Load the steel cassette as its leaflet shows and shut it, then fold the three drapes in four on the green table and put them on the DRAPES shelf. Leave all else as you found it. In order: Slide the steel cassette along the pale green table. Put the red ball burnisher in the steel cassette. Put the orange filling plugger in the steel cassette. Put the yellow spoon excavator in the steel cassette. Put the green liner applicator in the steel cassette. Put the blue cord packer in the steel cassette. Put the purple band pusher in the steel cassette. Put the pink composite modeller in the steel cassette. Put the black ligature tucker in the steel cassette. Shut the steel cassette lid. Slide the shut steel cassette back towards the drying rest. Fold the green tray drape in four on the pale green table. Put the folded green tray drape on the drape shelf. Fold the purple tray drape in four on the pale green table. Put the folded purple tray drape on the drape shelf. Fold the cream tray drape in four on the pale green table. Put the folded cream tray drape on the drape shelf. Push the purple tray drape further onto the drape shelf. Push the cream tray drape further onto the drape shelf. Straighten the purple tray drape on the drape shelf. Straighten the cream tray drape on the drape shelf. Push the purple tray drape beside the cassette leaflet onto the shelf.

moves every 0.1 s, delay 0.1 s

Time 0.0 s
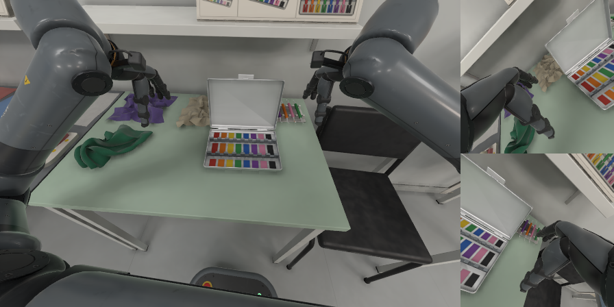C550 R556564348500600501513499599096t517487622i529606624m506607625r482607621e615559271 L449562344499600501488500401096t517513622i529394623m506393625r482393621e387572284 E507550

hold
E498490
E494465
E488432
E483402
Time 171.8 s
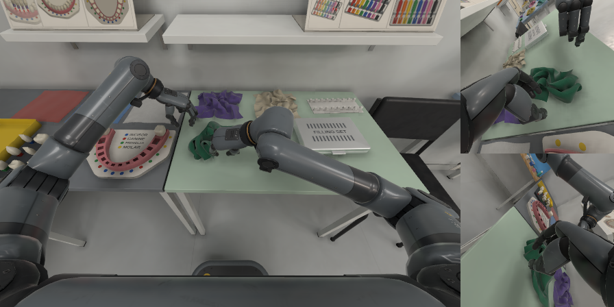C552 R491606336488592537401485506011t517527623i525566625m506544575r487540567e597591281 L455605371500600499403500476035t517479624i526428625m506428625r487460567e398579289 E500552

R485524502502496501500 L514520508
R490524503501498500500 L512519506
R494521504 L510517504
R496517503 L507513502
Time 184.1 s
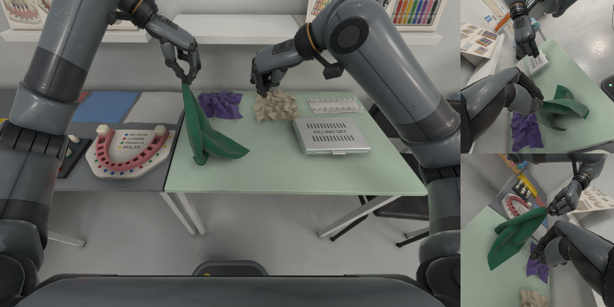C552 R520561352495596526403488523000t512552619i523537619m506547566r486543556e605566289 L468556360500600500401500489000t516457622i524446624m506449623r486457557e405560301 E500552

Rt504494504i501510502m500499498r500501500
Rt504493503i501510503m500497502r500499504
Rt503495502i501508503m500496504r500498506
Rt503497502i501506503m500496504r500498506
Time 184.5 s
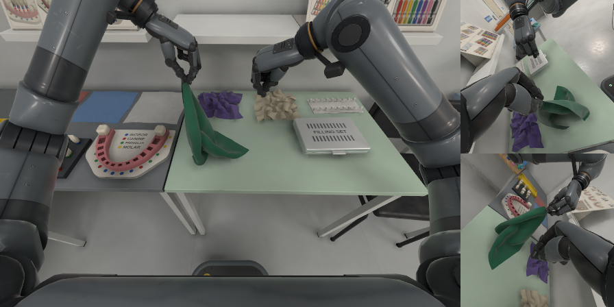C552 R520561352495597526403488523000t512549622i523541619m506547565r486543557e605566289 L468556360500600500401500489000t516457622i524446624m506449623r486457557e405560301 E500552

Rt502497502r500499503
Rt502497501i501507503m500498503
Rt501497501
hold
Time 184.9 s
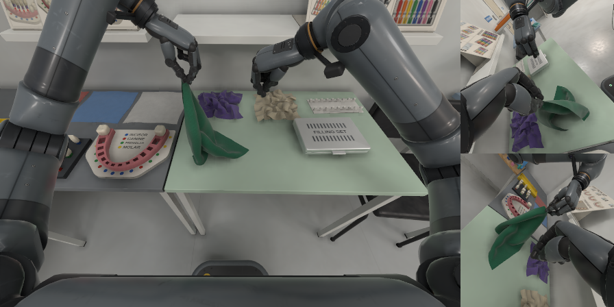C552 R520561352495597526403488523000t511549622i523541619m506545566r487541561e605566289 L468556360500600500401500489000t516457622i524446624m506449623r486457557e405560301 E500552

R500500500
Rt500497501
hold
hold
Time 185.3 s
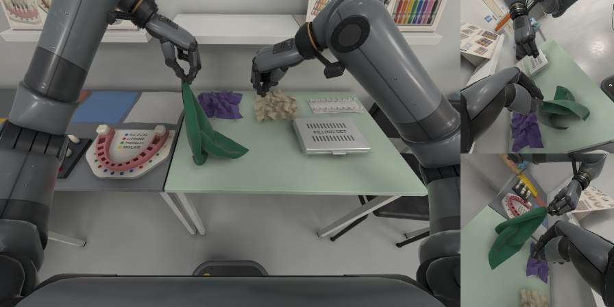C552 R520561352495597526403488523000t511548623i523542619m506545566r487541561e605566289 L468556360500600500401500489000t516457622i524446624m506449623r486457557e405560301 E500552

Rt499497501
hold
Rm500499502
Rt499499500i500506502m500499502
